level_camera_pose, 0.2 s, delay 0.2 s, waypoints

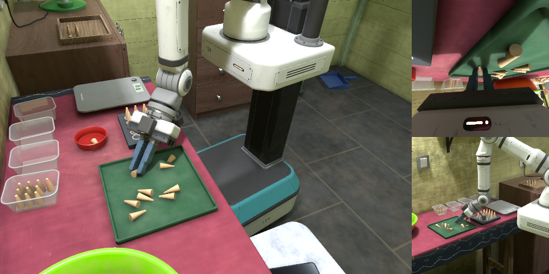R -137 484 490, -34 67 -66, 89 0 -46, 11. Base. Camera 506, 2 62 78, 100 -4 0
R466621373466567434589500454011 B500500500

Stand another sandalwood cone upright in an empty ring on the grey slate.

R466617373469569435591501458009
